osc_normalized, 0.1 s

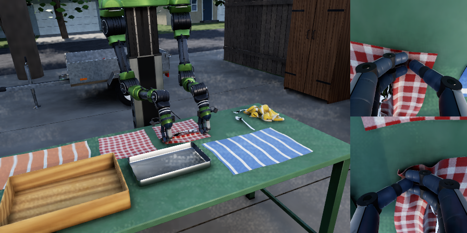R 605 -103 16, -2 0 -100, -100 -1 2, 0, tips 0 -2 139, 12 4 142, -12 4 142. L 605 118 16, -2 0 -100, 100 1 -2, 2, tips 0 10 144, 12 -10 146, -12 -8 146. Base. Camera 1787 -504 673, -86 33 -39, 38 93 -5

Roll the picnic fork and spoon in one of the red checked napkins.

[-0.009, -0.003, -0.006, 0.000, 0.000, 0.000, 1.00, 0.000, 0.006, 0.005, 0.000, 0.000, 0.000, 0.000, 0.000, 0.000, 0.000, 0.000, 0.000, 0.000, 0.000, 0.000, 1.00, 0.000, 0.032, 0.029, 0.000, -0.017, 0.022, 0.000, -0.010, 0.022, 0.000, 0.000, 0.000]
